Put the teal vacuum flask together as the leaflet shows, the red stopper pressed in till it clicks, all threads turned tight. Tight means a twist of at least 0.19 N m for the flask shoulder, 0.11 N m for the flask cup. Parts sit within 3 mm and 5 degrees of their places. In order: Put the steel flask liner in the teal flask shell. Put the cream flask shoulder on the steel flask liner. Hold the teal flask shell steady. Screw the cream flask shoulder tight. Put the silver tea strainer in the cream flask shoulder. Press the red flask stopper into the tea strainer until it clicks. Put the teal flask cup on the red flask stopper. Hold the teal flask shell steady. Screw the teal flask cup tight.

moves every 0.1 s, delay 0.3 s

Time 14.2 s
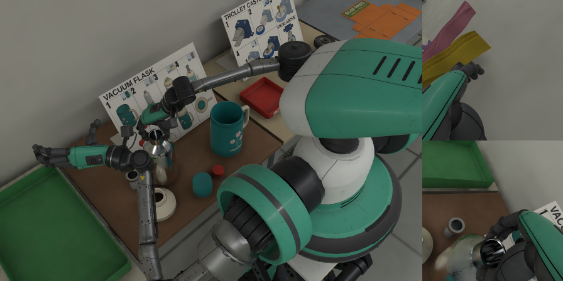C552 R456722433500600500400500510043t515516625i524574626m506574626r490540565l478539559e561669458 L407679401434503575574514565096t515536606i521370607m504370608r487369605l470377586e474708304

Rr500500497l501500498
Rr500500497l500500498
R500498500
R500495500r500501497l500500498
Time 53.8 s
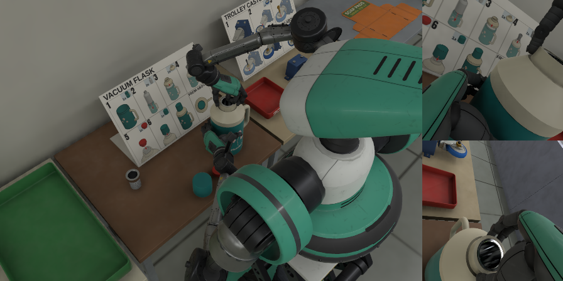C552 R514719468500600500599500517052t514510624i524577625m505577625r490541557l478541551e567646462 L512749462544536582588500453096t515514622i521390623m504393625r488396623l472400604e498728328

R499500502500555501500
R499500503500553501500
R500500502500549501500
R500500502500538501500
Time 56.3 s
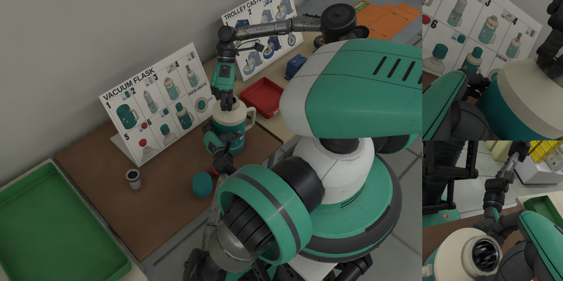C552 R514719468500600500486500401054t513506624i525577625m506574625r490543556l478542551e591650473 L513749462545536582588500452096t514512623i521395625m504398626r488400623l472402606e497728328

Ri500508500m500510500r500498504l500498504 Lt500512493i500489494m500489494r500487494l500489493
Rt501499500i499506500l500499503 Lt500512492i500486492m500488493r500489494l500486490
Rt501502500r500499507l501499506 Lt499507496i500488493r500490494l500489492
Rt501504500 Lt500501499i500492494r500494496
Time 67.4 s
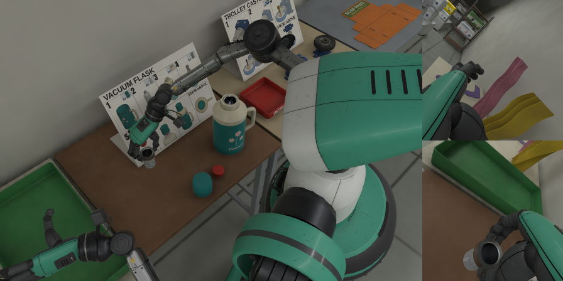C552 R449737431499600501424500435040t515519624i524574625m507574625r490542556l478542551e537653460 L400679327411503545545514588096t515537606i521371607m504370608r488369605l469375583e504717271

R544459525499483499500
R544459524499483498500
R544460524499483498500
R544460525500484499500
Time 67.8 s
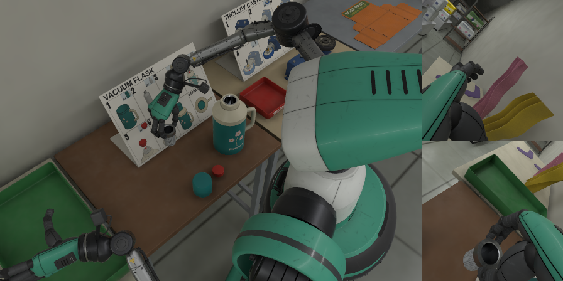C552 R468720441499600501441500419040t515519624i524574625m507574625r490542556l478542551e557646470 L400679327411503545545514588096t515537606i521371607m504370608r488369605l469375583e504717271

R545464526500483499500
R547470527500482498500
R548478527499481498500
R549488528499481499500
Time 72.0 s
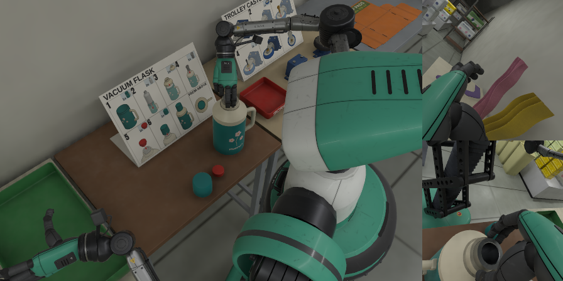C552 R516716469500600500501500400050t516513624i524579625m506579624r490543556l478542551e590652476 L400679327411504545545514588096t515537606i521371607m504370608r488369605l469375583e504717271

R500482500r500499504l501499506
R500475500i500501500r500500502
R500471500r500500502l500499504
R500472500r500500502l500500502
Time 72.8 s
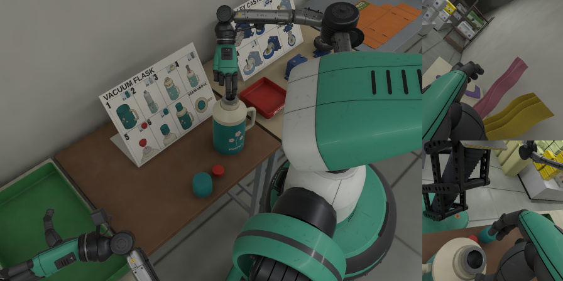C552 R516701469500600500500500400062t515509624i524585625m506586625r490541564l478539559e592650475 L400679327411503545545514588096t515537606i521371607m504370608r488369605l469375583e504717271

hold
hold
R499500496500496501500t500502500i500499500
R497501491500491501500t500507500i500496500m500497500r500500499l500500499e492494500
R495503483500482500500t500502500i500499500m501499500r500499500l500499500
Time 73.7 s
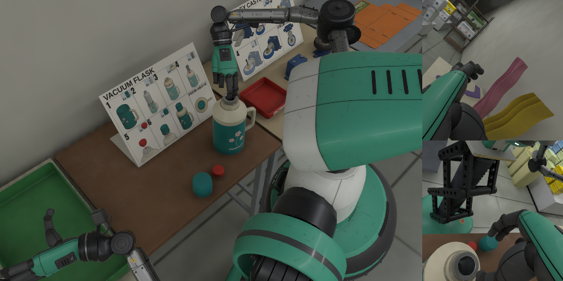C552 R515700464500600500520500402056t515512624i524583625m506584625r490540565l479539560e588648475 L400679327411504544545514588096t515537606i521371607m504370608r488369605l469375583e504717271

R487525459500457500500
R490534465500464500500l500500499
R493543472500471500500
R495551480500479500500
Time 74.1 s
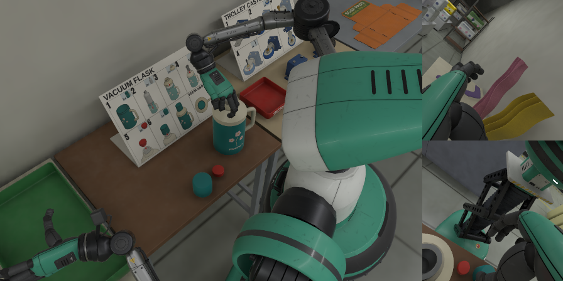C552 R509707447500600500574500433057t515511624i524583625m506583625r490540566l479539560e570644473 L400679327410504544544514588096t515537606i521371607m504370608r488369605l469375583e504717271

R496556487500486500500
R498558493500491501500
R499559495500495501500e481525492
R500556497500497501500e482525491
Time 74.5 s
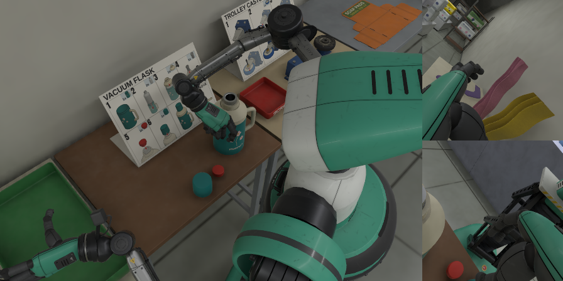C552 R506726436501600500594499467058t515510624i524583625m506583625r490540566l478539559e553647469 L400679327411504544545514588096t515537606i521371607m504370608r488369605l469375583e504717271

R500552499e485525491
R500542500
R500533500
R501521500
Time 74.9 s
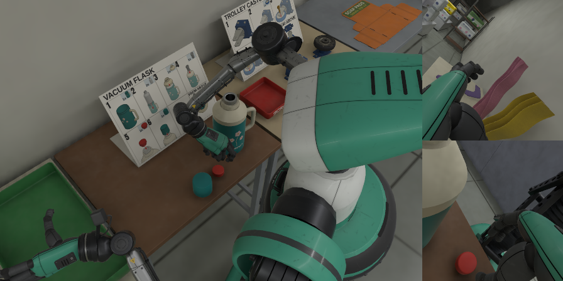C552 R505749434501600500597499474058t515510624i524583625m506583625r490540566l478539559e544658465 L400679327411504545545514588096t515537606i521371607m504370608r488369605l469375583e504717271

R501511500
R500504500
hold
hold
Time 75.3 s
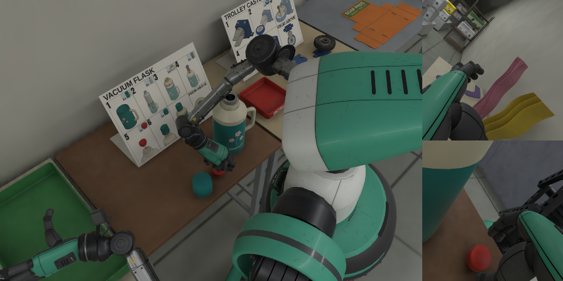C552 R505764434500600500597500474058t515510624i524583625m506583625r490540566l478539559e541666462 L400679327411504545545514588096t515537606i521371607m504370608r488369605l469375583e504717271

R500503500
R500507500
R501511500
R501512500t500503500i500497500m500497500
R500510500i500498500m500499500
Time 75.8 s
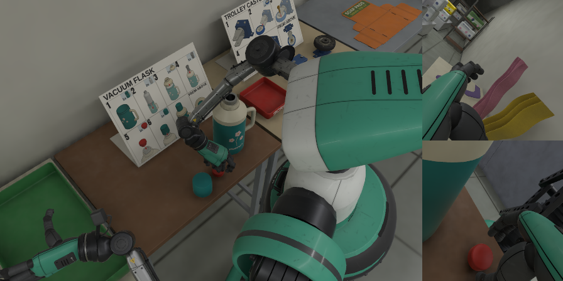C552 R505765434500600500597500474058t515510624i524583625m506583625r490540566l478539559e541667462 L400679327411504545545514588096t515537606i521371607m504370608r488369605l469375583e504717271

R500507500t500510499i500495500m500496499r500500498l500500499
R500503500t500501500i500499500m501500500r500499500l501500500
Rt500508500i500495500m500495500r500500499l501500499
Rt500498500i500499500m500499500r500500501l500500501
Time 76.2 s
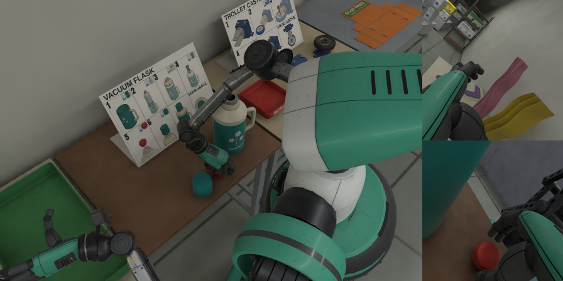C552 R506770434500600500597500474054t515512624i524581625m506582625r490540566l478539559e540670461 L400679327411504545545514588096t515537606i521371607m504370608r488369605l469375583e504717271

Rt500504500i500495500m500495500
Rt500503500i500495500m500495500l500500501
hold
Rt500504500i500495500m500496500
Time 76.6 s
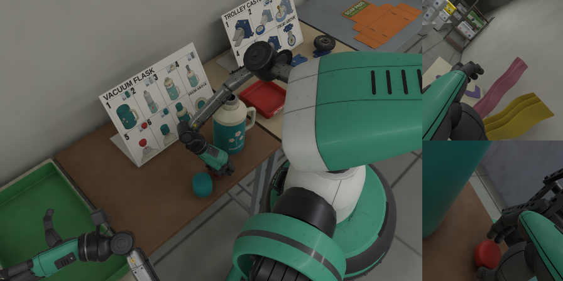C552 R506771434500600500597500474045t515518624i524578625m506578625r490540565l479539559e539671460 L400679327411504545545514588096t515537606i521371607m504370608r488369605l469375583e504717271

Ri500499500m500499500
Rt501512498i499495499m500496499r500500498l500500498
Rt501520495i499492498m500492497r500500497
Rt502521495i499490498m500491497l501500497
Rt502522495i499488498m500489497r500500497l501501497
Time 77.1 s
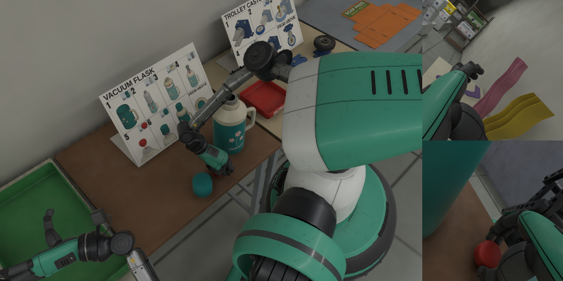C552 R506771434500600500597500474040t515519625i524573626m506574625r490540566l479539560e539671460 L400679327411504545545514588096t515537606i521371607m504370608r488369605l469375583e504717271

Rt502521495r500500497
Rl501500498
Rr500500497l500500498
hold
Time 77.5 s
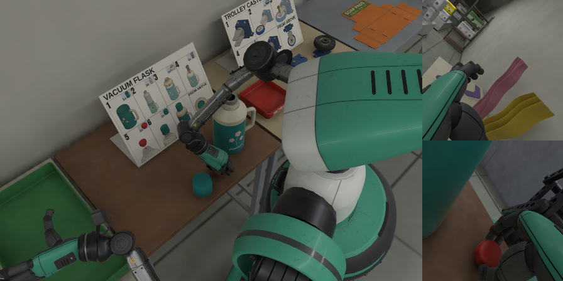C552 R506771434500600500597500474037t515522624i524573625m506574625r490540562l479540556e539671460 L400679327411504545545514588096t515537606i521371607m504370608r488369605l469375583e504717271

R500498500t501515497i499492498m500492498r500501497l500500498
R500496500r500501497l500501498
R500488500
R500478500r499501498l500501498
R500467500
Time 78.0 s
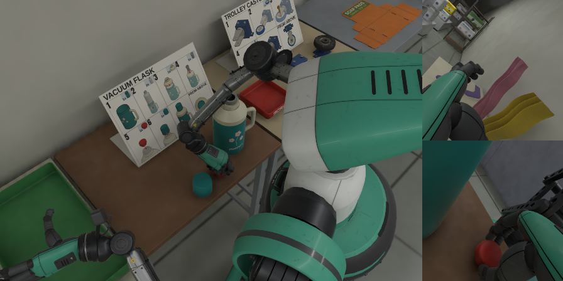C552 R506770434500600500597500474037t515521624i524573625m506574625r490540559l479540554e539670460 L400679327411504545545514588096t515537606i521371607m504370608r488369605l469375583e504717271

R500456500
R500447501500501500500t501516497r500502499l500501500e513471510
R501442502500503499500t502519496i499491499m499491498e515469509
R502440504500506499500t502521495i498490498m499490497e518472509
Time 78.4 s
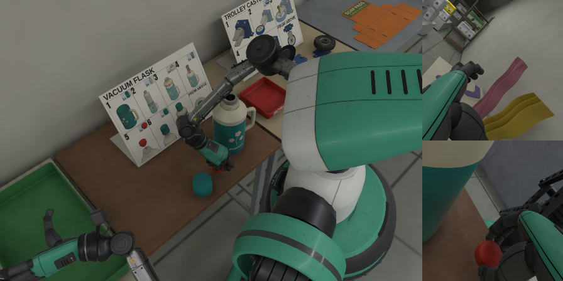C552 R506762434500600500597500474037t515521624i524573625m507574625r490541556l478541551e542665463 L400679327411504545545514588096t515537606i521371607m504370608r488369605l469375583e504717271

R502440507499509499500t502522494i498489498e521474509
R503441511499512499500m500489497
R504441515500516500500
R506448519500523499500
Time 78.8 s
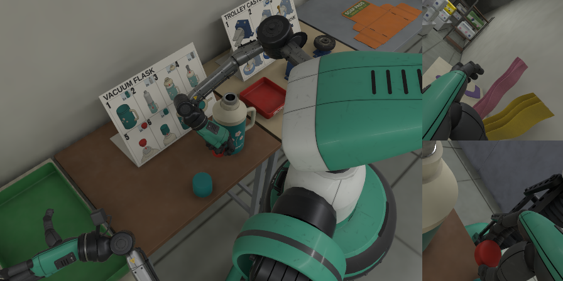C552 R506738435499600501595501470037t515521624i524573625m506574625r490543556l478542551e549653467 L400679327411503545545514588096t515537606i521371607m504370608r488369605l469375583e504717271

R507455525500530499500
R509466531500536499500
R511477536500542499500
R512488539500546500500
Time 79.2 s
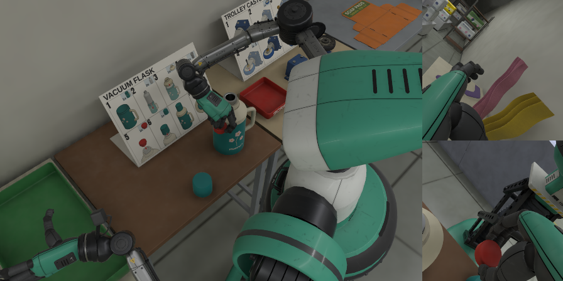C552 R507716439499600500588501453037t515522624i524573625m506574625r490543556l478542551e561645471 L400679327411504545545514588096t515537606i521371607m504370608r488369605l469375583e504716271

R512496540500547500500
R511502536500542500500
R509504529501534500500
R507505520501523500500
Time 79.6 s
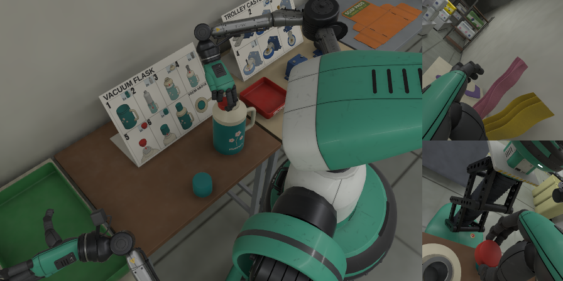C552 R512702455500600500541500409037t515522624i524573625m506574625r490543556l478542551e580646475 L400679327411503545545514588096t515537606i521371607m504370608r488369605l469375583e504716271

R504504511501513501500
R502504505501506501500
R500502501501502500500t500514497i499492498m500492498
R500500500
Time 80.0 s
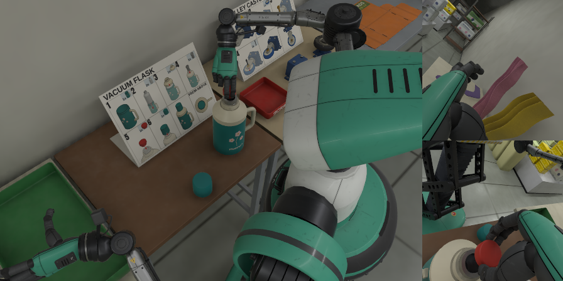C552 R516704468500600501491501400037t515522624i524573625m506574625r490543556l478542551e595651475 L400679327411503545545514588096t515537606i521371607m504370608r488369605l469375583e504716271

hold
hold
hold
R500500500t501519496i499491499m500491498
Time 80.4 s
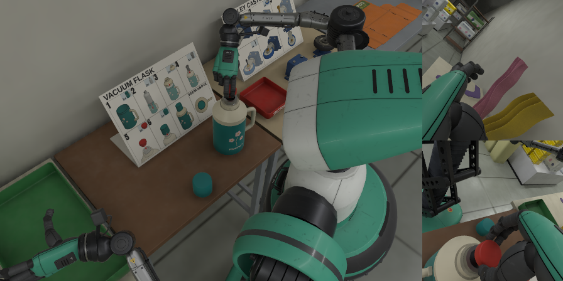C552 R516705469500600502485502401037t515521624i524573625m506574625r490543556l478542551e596652475 L400679327411504545545514588096t515537606i521371607m504370608r488369605l469375583e504716271

R501501500t503529492i499486497m500486496r500500501
R501503501t503532490i498484496m500484495
R501504501t503533489i498482495m500483494
R501505501501500501500r500500499
R501506500
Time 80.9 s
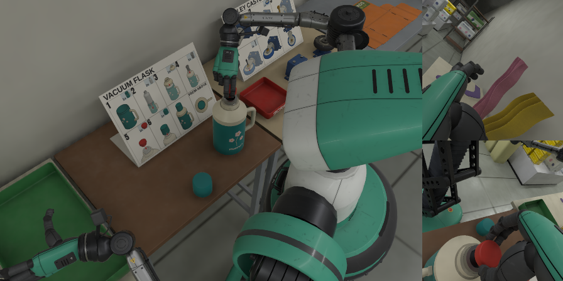C552 R516705469499600502486502401037t515521624i524573625m506574625r490543556l478542551e596652475 L400679327411504545545514588096t515537606i521371607m504370608r488369605l469375583e504716271

R501508500
R501510500
R500510500
R500508500
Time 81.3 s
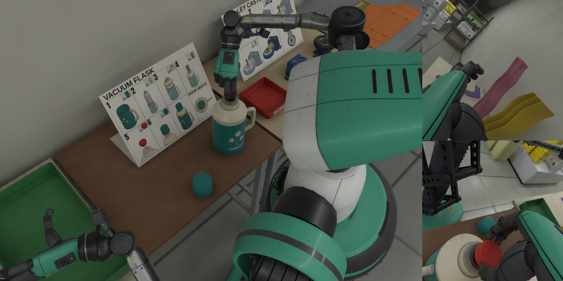C552 R517707470499600502486502401036t515522624i524572625m506573625r490543556l478542551e597653475 L400679327411504545545514588096t515537606i521371607m504370608r488369605l469375583e504716271

R500507500
R500509500t504537486i497481495m499481493
R500511500t505542483i497479494m499479493
R500513501t505546480i497477493m499478492
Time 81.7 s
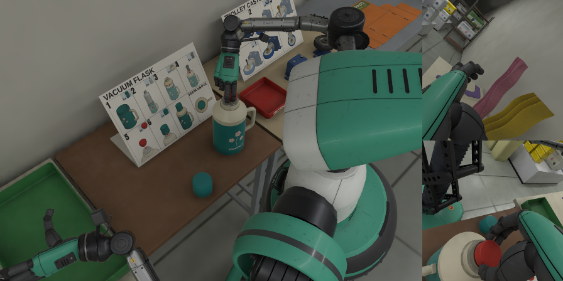C552 R517711470499600502486502401036t515522624i524572625m506573625r490543556l478542551e597653475 L400679327411504545545514588096t515537606i521371607m504370608r488369605l469375583e504716271

R500513501
hold
R501511501
R500509501
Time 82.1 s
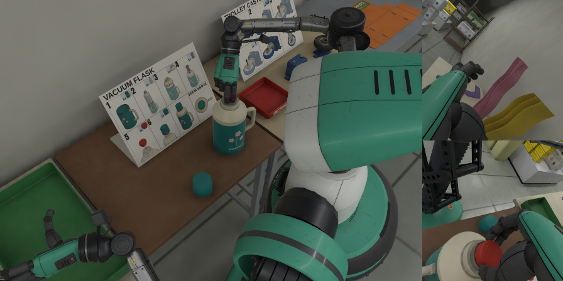C552 R517712469498600503486502401035t515521624i524571625m506572624r490543556l478542551e597654475 L400679327411503545545514588096t515537606i521371607m504370608r488369605l469375583e504716271

R500506501
R500502501
R500498501
R500495501
R500494500
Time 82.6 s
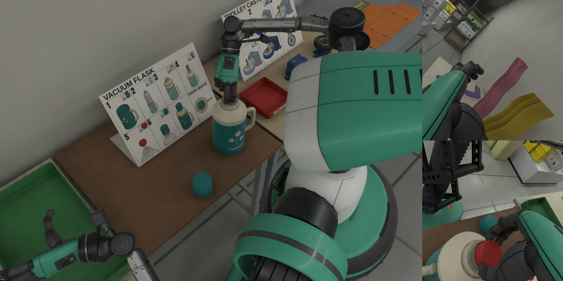C552 R517711469498600503486502401035t514522624i524571625m505572624r490543556l478542551e597654475 L400679327411503545545514588096t515537606i521371607m504370608r488369605l469375583e504717271

R500495499
hold
hold
hold
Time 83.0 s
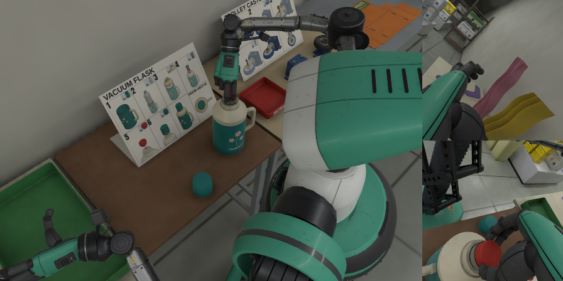C552 R517710470499600502486502401035t514522624i524571625m505573625r490543556l478542551e597654475 L399679327411504545545514588096t515537606i521371607m504370608r488369605l469375583e504717271

R500501500
R500502500
R500504500
R500504500
R500503500
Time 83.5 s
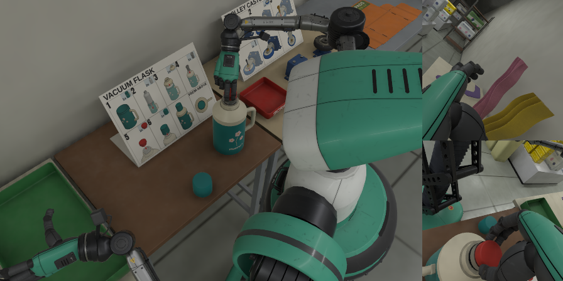C552 R517710470499600502486502401035t514522624i524571625m505573625r490543556l478542551e597653475 L400679327411504545545514588096t515537606i521371607m504370608r488369605l469375583e504716271

Rt504535487i498482495m500482494
R500501500t501513498i499494499m500494499
Rt500499500i500501500m500501500
Rt500499500i500501500
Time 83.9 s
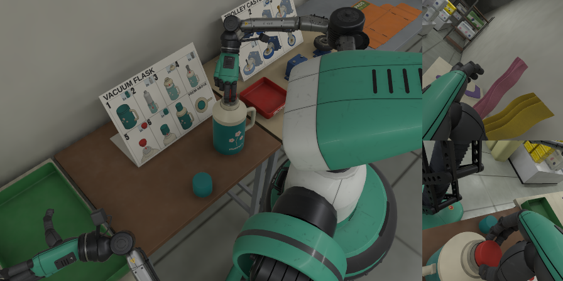C552 R517711470499600502486502401035t514522624i524571625m505573625r490543556l478542551e597654475 L400679327411504545545514588096t515537606i521371607m504370608r488369605l469375583e504716271

Rt500499500i500502500m500502500
Rt500499500i500502500m500502500
Rt500494499i500506500m500506500r500499501l500499501
Ri500507500m500506500r500499502l500500503
Rt501497500i500504500m501504500r500498506l500499504
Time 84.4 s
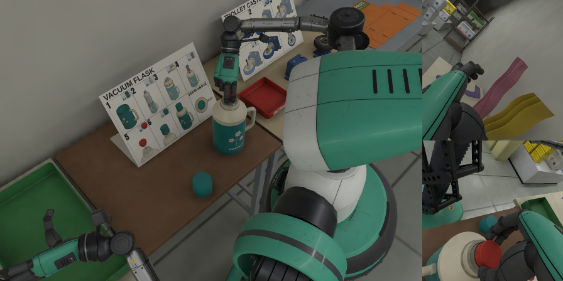C552 R517711470499600502486502401041t514519625i524574625m505575625r490543556l478542551e597654475 L400679327411504545545514588096t515537606i521371607m504370608r488369605l469375583e504716271

Ri499500500m501499500r500499504l501497504
R501499500t501497500i500502500m501502500r500498504l501498505
R500495500t500496500i500504500m500503500r500499505
R500490500
